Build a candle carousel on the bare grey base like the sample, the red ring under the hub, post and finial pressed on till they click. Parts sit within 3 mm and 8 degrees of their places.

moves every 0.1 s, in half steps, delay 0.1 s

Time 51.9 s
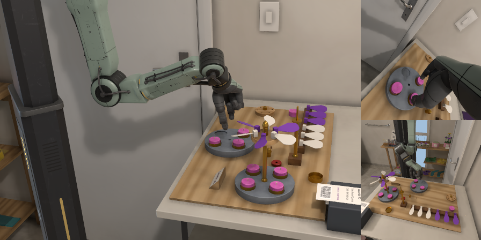C525 R534665600511599494536501593037t519518649i519595650m508552589r487549579e441630596

R582434500498536494500
R584434500498536494500
R584436500496536495500
R583438498496536495500
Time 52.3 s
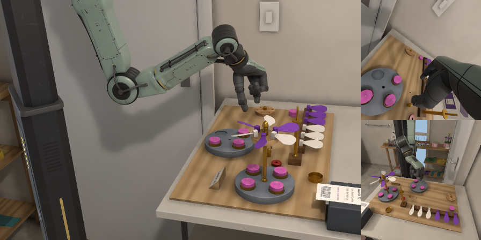C525 R554648600512599488563502578037t519518649i519595650m508552590r487549579e454628595

R578444491496536495500
R571454483493534494500
R563468473494534496500
R556482461494536496500
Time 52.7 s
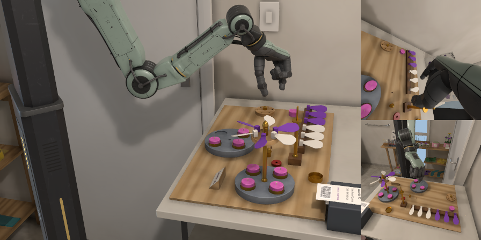C525 R571637597510598481582503558037t519518649i519595650m508552590r487549579e469624595

R547496450494536496500
R541510439494536496500
R533522429493536498500
R526530423493536498500
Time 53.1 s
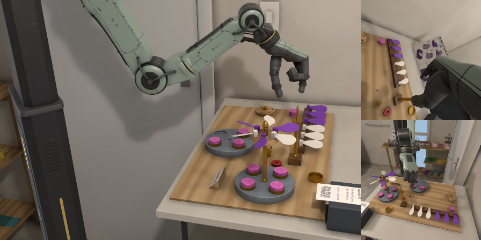C525 R581636585506597475595503533037t519518649i519595650m508552590r487549579e476620594

R525534420493536498500
R523536416493536498500
R523538416493536498500
R523540416492536501500
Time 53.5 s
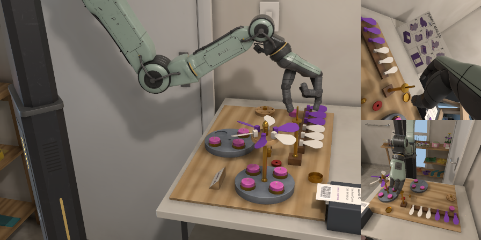C525 R587643567498596471600503505037t519518649i519595650m508552590r487549579e479619591

R523546420492534501500
R521564427494532500500
R515582438496526500500
R506598461496516500500
